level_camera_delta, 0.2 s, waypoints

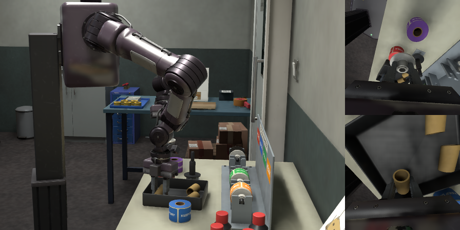R -39 587 1489, -2 100 -4, 87 -1 -50, 31. L -19 451 1769, 9 94 -33, 97 0 25, 27. Base. Camera 614, 0 20 98, 100 0 0

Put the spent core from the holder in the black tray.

R500504500500499500513 L500500500500500500473 B500500500
